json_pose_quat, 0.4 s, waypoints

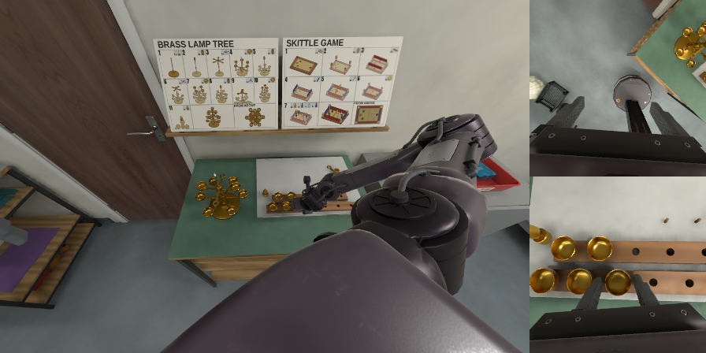R 339 -436 46, 36 -21 -91, -51 -86 0, 52. L 415 231 503, 0 0 -100, 0 -100 0, 110. Base. Head -39 50. Camera 114 -49 753, 50 -40 -77, -62 -78 0
{"right": {"position": [0.339, -0.436, 0.046], "rotation": [0.055, 0.943, -0.257, 0.204], "gripper": 0.052}, "left": {"position": [0.415, 0.231, 0.503], "rotation": [0.001, -1.000, 0.000, 0.001], "gripper": 0.110}, "base": [0.000, 0.000, 0.000], "head": [-0.674, 0.872]}

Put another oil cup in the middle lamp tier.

{"right": {"position": [0.340, -0.437, 0.046], "rotation": [0.054, 0.943, -0.257, 0.203], "gripper": 0.012}, "left": {"position": [0.416, 0.231, 0.503]}}
